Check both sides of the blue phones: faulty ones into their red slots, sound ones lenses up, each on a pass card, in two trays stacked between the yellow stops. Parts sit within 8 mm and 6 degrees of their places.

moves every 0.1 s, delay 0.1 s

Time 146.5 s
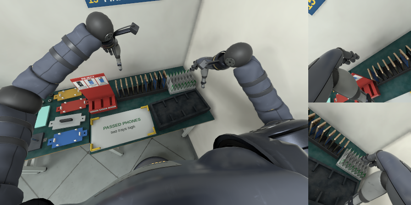C559 R553607351500600500470500595096t515488623i521606624m504606625r487607622l472604602e612599281 L456592365500600500530500405096t515512623i521394624m504394625r487393622l472396602e405569290

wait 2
Li501500500r500511501l500502501
Li502500500m501500500r500542494l502524507
Lm502500500r502564467l506554496
Li502500500r503552448l507562468
Lr502525456l504539454
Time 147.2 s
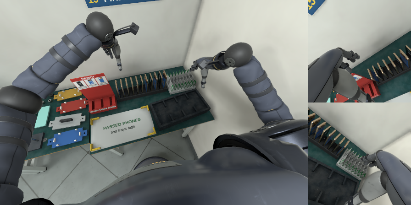C559 R553607351500600500470500595096t515488623i521606624m504606625r487607622l472604602e612599281 L456592365500600500530500405096t515512623i523395624m505394625r488449604l476436606e405569290

Ll502512462
hold
Lr500499495l501499494
Rm500498500 Lr500500498l500500498
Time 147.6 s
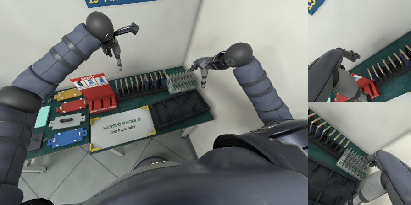C559 R553607351500600500470500595096t515488623i521606624m504606625r487607622l472604602e612599281 L456592365500600500530500405096t515512623i524395624m506394625r490461571l479461562e405569290

Ri498500500m500481499r500489501l500498501 Lr500500498l500500499
Ri496500500m500456485r500458494l502476507 Lr500500498
Ri495500500m502444462r502436467l506446496 Lr500500498
Rm502458456r503448447l507438468
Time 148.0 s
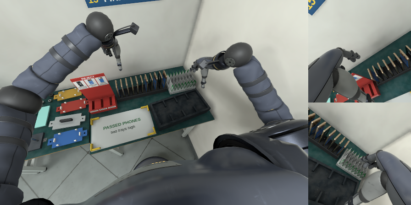C559 R553607351500600500470500595087t515488623i518605624m504574618r487579621l473590608e612599281 L456592365500600500530500405096t515512623i524395624m506394625r490460567l479461560e405569290

Ri498500500m502481468r502475456l504461454 Lr500500499
Rl502488462
Rm500499493
Rm500500495r500501495l501501494
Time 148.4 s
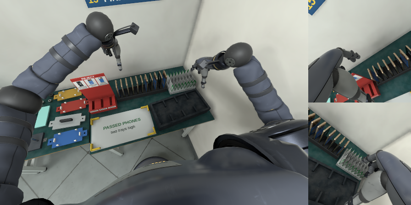C559 R553607351500600500470500595072t515488623i516605624m506544579r490539571l478539563e612599281 L456592365500600500530500405096t515512623i524395624m506394625r490460566l479461560e405569290

Rr500500498l500500498e493509500
Rr500500498e480521501
Rr500500498e471529502
Rr500500498e467529503
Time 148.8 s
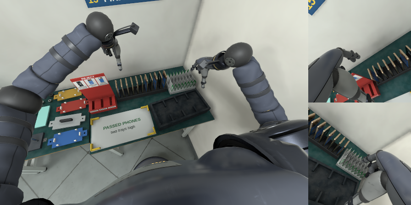C559 R553607351500600500470500595072t515488623i516605624m506544574r490539568l478539560e605606282 L456592365500600500530500405096t515512623i524395624m506394625r490460566l479461560e405569290

Rr500501499e466527503
Rr500501499e465523504
Re464521504
Re464518505
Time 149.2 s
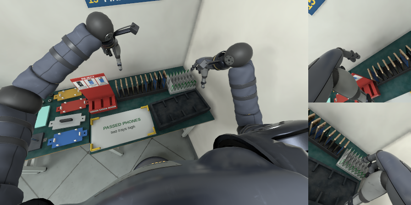C559 R553607351499600500470500595072t515488623i516605624m506544574r490540566l478539560e590617283 L456592365500600500530500405096t515512623i524395624m506394625r490460566l479461560e405569290

hold
Re491504502
hold
hold
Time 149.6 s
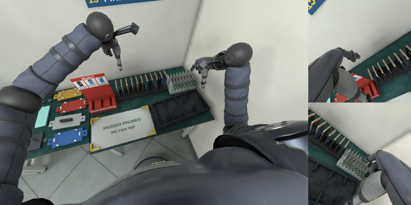C559 R553607351500600500470500595072t515488623i516605624m506544574r490540566l478539560e584620284 L456592365500600500530500405096t515512623i524395624m506394625r490460566l479461560e405569290

hold
B503500509
B508500525
R498500501 L497500500 B514501544
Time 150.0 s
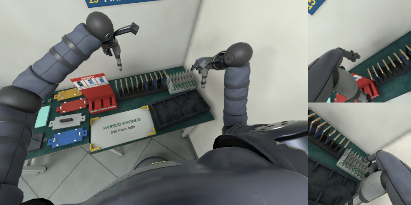C559 R553607352500600500470500595072t515488623i516605624m506544574r490540566l478539560e582620286 L456592365500600500530500405096t515512623i524395624m506394625r490460566l479461560e403569290

B519501556
R495500503 B521501562
R496500501 B521501560
L500500499 B518501554
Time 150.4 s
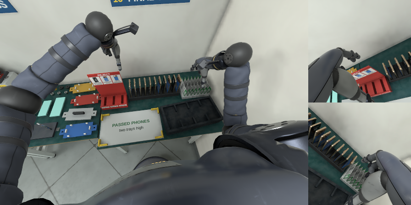C559 R553607351500600500470500595072t515488623i516605624m506544574r490540566l478539560e582619286 L455592364500600500530500405096t515512623i524395624m506394625r490460566l479461560e403568288

R502499497 B513501539
B507500521
R504499497 L504498498 B503500500
B506500481
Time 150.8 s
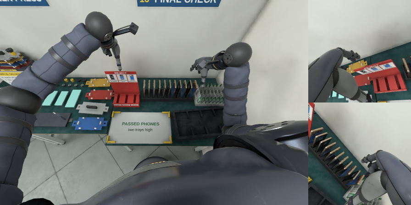C559 R553607351500600500470500595072t515488623i516605624m506544574r490540566l478539560e585619284 L455592364500600500530500405096t515512623i524395624m506394625r490460566l479461560e406569290

B512500463
R502501502 L503501503 B518499449
R501502504 B521499438
B523499433
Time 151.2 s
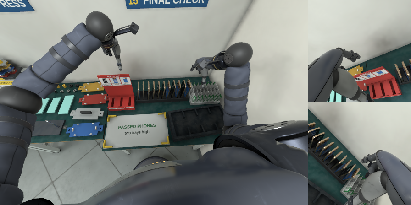C559 R553607351500600500470500595072t515488623i516605624m506544574r490540566l478539560e585620284 L456592365500600500530500405096t515512623i524395624m506394625r490460566l479461560e407569294

B524499433
B522499437
B518499446
B513499461
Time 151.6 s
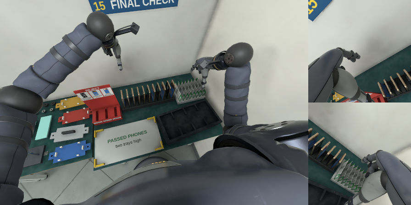C559 R553607351500600500470500595072t515488623i516605624m506544574r490540566l478539560e585619283 L456592365500600500530500405096t515512623i524395624m506394625r490460566l479461560e406569292

B508500479
R498499498 L497499497
R497499498
hold
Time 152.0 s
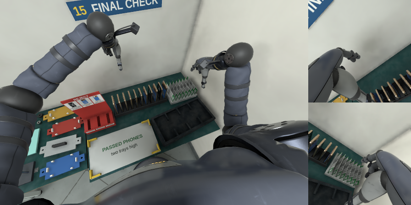C559 R553607351500600500470500595072t515488623i516605624m506544574r490540566l478539560e583619283 L456592364500600500530500405096t515512623i524395624m506394625r490460566l479461560e405569289

hold
hold
hold
R495500499501498500500t500508501i499492501e503499499 L497501496501502501500t500492501i500511501m500508500
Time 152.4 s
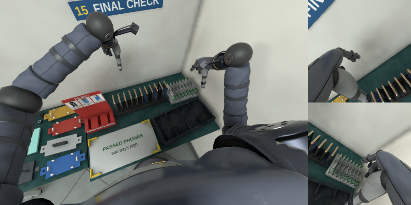C559 R553607351500600500470500595072t515488623i516605624m506544574r490540566l478539560e583620284 L456592365500600500530500405096t515512623i524395624m506394625r490460566l479461560e405569290

R486498496502495500500t500512501i499489501e507497499 L492502488502505502500t500488501i500515501m500512500
R469496492505488499500t500512501i500488501e516492499 L484503477503510503500t500488501i500513500m500512500
R453496488508481499500t500512500i500487500e514492501 L478505467504515504500t500488500i500511500m500512500
R442496485510477499500t500513500i500487500e501498505 L470508456506521506500t500487500i500512500m500512500
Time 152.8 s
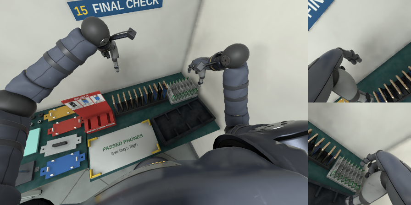C559 R544606349501600505458496591053t515500624i515593625m506544574r490540566l478539560e588617284 L451593358496600504520504402077t515500624i524410625m506406625r490460566l479461560e394571282

R437496484511475499500t500513500i500487500e487503509 L465510449508525508500t500487500i500513500m500512500
R432495484511473500500t500513500i500487500e479505512 L462510446508526509500t500488500i500512500m500512500
R431495484512472500500t500511500i500488500e475504514 L462510445507526509500t500489500i500512500m500512500
R433495484512473500500t500509500i500495500e473503515 L463510444507526508500t500490500i500512500m500512500
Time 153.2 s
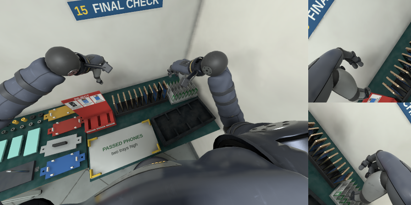C559 R517605343497598520428484567030t515515624i515576625m506544574r490540566l478539560e581618289 L437597337488598518483516403047t515485624i524425625m506421625r490460566l479461560e373572253

R437495485511474500500t500507500i500495500e471501516 L465510446507525508500t500491500i500508500m500512500
R442495486509478500500t500506499i501491499m500500499r500500499l501500499 L469509452506521507500t500491500i500506500m500507500
R448496488508482500500t500501500i500497500m500500501r501500500l501500500 L473507461505516505500t500495500m500505500
R464498493505488500500t501509498i501491498m500500499r500500499l500500499 L481505474503510503500t500496500m500503500
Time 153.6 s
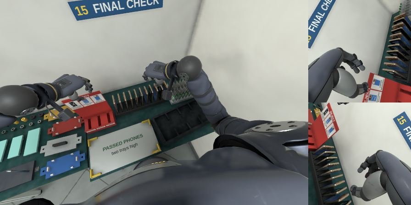C559 R493603338490594531411478539018t515523624i515570625m506543574r490540566l479539560e572618295 L424601318485594531453520414026t515475624i524435626m506433625r490460566l479461560e364565225

R481499497502494500500t500499500i499503500m500500501r500500501l500500501 L489503486501505501500t500499500i500501500m500501500
R494500499 L496502495500502500500t501491498i499505499m500504499r500499499l500500499
Rt499496501i499505501 Lt500497500i499500500m500501500r500499500l501500500
Lt500492498i499503499m500504499r500499499l500500499
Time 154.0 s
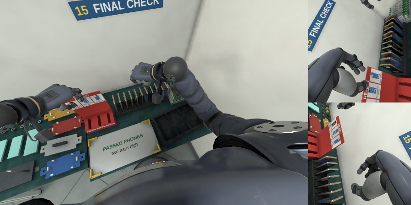C559 R483602336487593535407477527016t515525624i515569625m506543574r490540566l479539560e566618298 L418602310486593535444522420015t515469624i523439625m506437625r490460566l478461559e363558210

Lt499502501i500498500m500499500r500500501l500500501
Li501498500
Lt500504501
R500500501 Le501508499
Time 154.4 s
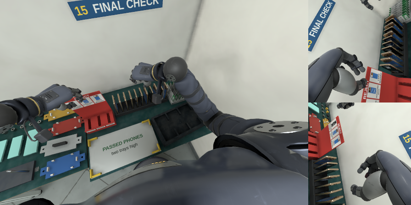C559 R483602336486593534407476527018t515524624i515570625m506543575r490540567l479539560e566618298 L418602310486593535444522420015t515468624i523438625m506437625r490460566l478461560e363558211

Le502513499
Le502514498
L500500500500501500500e502514498
Le503516499
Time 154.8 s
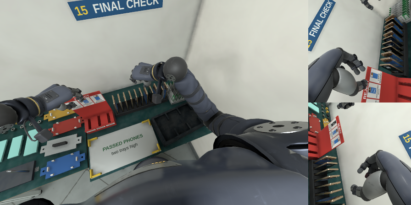C559 R483602336486593534407476527018t515524624i515570625m506543575r490540567l479539560e565618298 L418602310486593535444522420018t515470624i524436625m506436625r490460566l478461560e363564210

Le504519499
Le506522500
Le507525500
Le509528500
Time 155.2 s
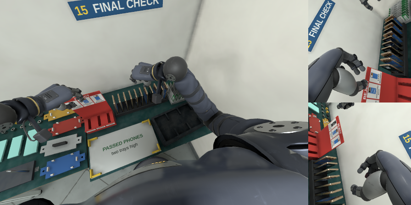C559 R483602336486593534407476527018t515524624i515570625m506543575r490540567l479539560e565618298 L418602310487593535443522421018t515470624i524436625m506436625r490460566l478461560e366573210

Le512534501
Le515537503
Le518539505
Le521540507
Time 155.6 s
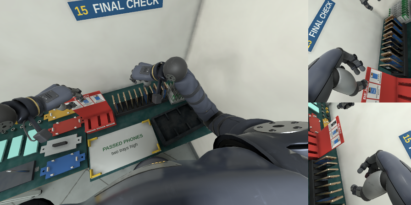C559 R483602336486593534407476527018t515524624i515570625m506543575r490540567l479539560e565618298 L418602310487593535443522421018t515470624i524436625m506436625r490460566l478461560e370584210

Le525542509
Le529541511
Le532539514
Le531534515
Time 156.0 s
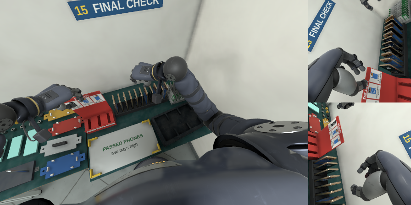C559 R483602336486593534407476527018t515524624i515570625m506543575r490540567l479539560e565618298 L418602310487593535443522421018t515470624i524436625m506436625r490460566l478461560e384606215

Le520521510
hold
hold
hold
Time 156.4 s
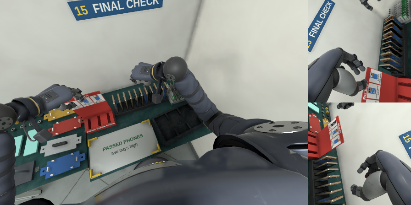C559 R483602336486593534407476527018t515524624i515570625m506543575r490540567l479539560e565618298 L418602310487593535443522421018t515470624i524436625m506436625r490460566l478461560e389611217

R500501499 L500500499
R500505500e499506499 L501504500e500505500
R500511500e499512499 L501511500e500512501
R500517500e500518500 L500518500e500518501
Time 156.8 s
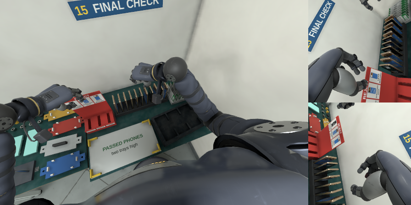C559 R483602336486593534407476527018t515524624i515570625m506543575r490540567l479539560e565619297 L418602310486593535443522421018t515470624i524436625m506436625r490460566l478461560e389612217

R500523500e502522498 L499523500e501521498
R500527500e503523496 L500526500e502523496
R500524500e502522497 L500524500e501522498
R500520500e500521499 L501521500e500521500
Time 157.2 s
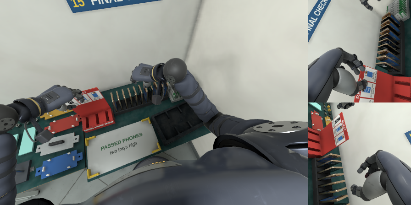C559 R483604336486593534407476527018t515524624i515570625m506543575r490540567l479539560e566620296 L418604310486593535443522421018t515470624i524436625m506436625r490460566l478461560e390613216

R500519500e500520500 L500520500e500520500
R500520500e501520500 L500520500e500520500
R500520500e501520500 L500520500e500520500
R500519500e500520500 L500520500e499520500
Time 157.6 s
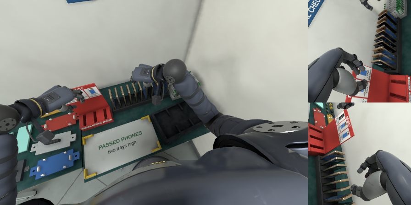C559 R483604336486593534407476527018t515524624i515570625m506543575r490540567l479539560e566620296 L418604310486593535443522421018t515470624i524436625m506436625r490460566l478461560e390613216

R500519500e500520501 L500519500e499520501
R500520500e500521500 L500519499e499520501
R500520500e500521500 L500520500e500521501
R501519500e499521500 L500519500e499520501
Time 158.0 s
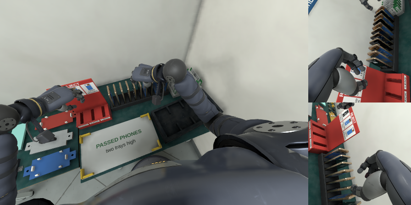C559 R483604336486593534407476527018t515524624i515570625m506543575r490540567l479539560e566620296 L418604310486593535443522421018t515470624i524436625m506436625r490460566l478461560e390613216

R500514500e498519504 L500515500e498519504
R500507500e498512504 L500508500e498512505
L500502500
hold
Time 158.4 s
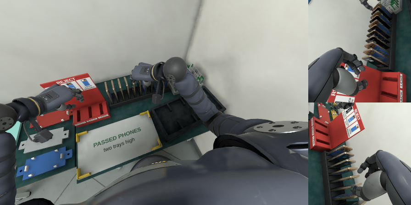C559 R483602336486593534407476527018t515524624i515570625m506543575r490540567l479539560e565618298 L418602310486593535443522421018t515470624i524436625m506436625r490460566l478461560e389611217

R500501499
hold
hold
R503500501 L503500501
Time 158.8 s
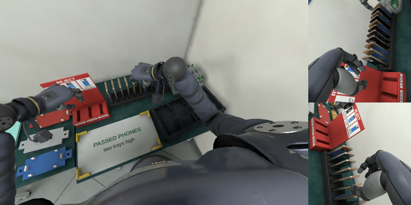C559 R483602336486593534407476527018t515524624i515570625m506543575r490540567l479539560e565618297 L418602310486593535443522421018t515470624i524436625m506436625r490460566l478461560e389611217

R507500502501500500500 L506500503
R516501506501499500500 L516500507
R528501512501498500500 L528501512501500501500
R541502518502497500500 L541501519
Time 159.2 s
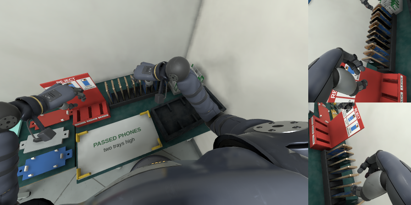C559 R488602338486593535407476526018t515524624i515570625m506543575r490540567l479539560e572617297 L423602313486593535443522421018t515470624i524436625m506436625r490460566l478461560e391613223

R552502522502497499500e546490487 L551502524502500501500e527514545
R552502522502497499500 L551501524e531514543
R544502519502497499500 L544501520501501500500e528510535
R530501512 L530500513501501500500
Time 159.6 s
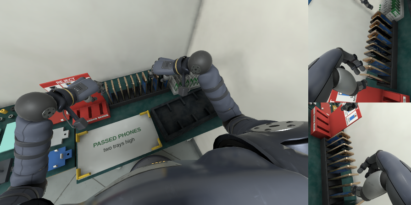C559 R507603347485592537405476521018t515524624i515570625m506543575r490540567l479539560e589613290 L442603322485592537443522421018t515470624i524436625m506436625r490460566l478461560e402618241

R517500507501499499500 L517501507
R507500503 L507500503
hold
hold
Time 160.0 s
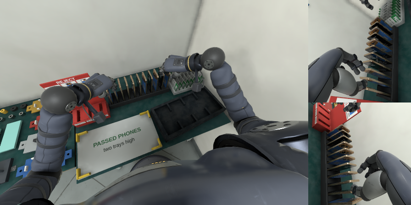C559 R515603350485591538405477520018t515524624i515570625m506543575r490540567l479539560e594611289 L450603325485591538442523422018t515470624i524436625m506436625r490460566l478461560e406618245

R501500501 L501500500
R505500502 L505501502
R511500505 L511501505501501500500
R523501511500500501500 L522501510501502501500
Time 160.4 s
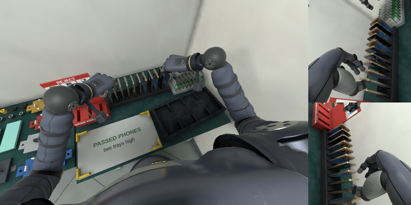C559 R517603351486591538405477520018t515524624i515570625m506543575r490540567l479539560e595610289 L452603326485591538442523422018t515470624i524436625m506436625r490460566l478461560e407619246

R535502517501500501500 L535501516501502502500
R547502522e520492487 L547501522501503502500
R554502525501500501500e518491488 L554502524501504502500e523491537
R550502523501500501500e515492491 L550502522501504502500e509482537
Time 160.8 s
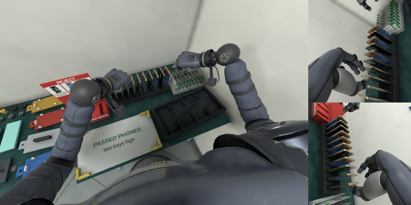C559 R535604360484591539405475519018t515524624i515570625m506543575r490540567l479539560e603607284 L470604335484590540438522425018t515470624i524436625m506436625r490460566l478461560e417617259

R540501519502500500500e511493494 L540501518501503501500e502479532
R526500513e506495498 L526501512501502500500e501484522
R515500507 L515501507e500490512
R507500502 L506500503
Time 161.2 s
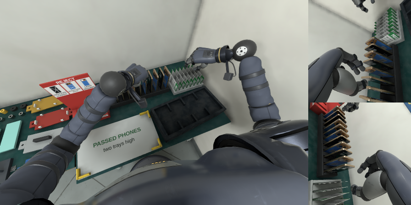C559 R548604366484590541405474519018t515524624i515570625m506543575r490540567l479539560e606605282 L483604341484590541435522427018t515470624i524436625m506436625r490460566l478461560e418610269

L502500500
hold
hold
R501504500500503501500 L497502503500502501500
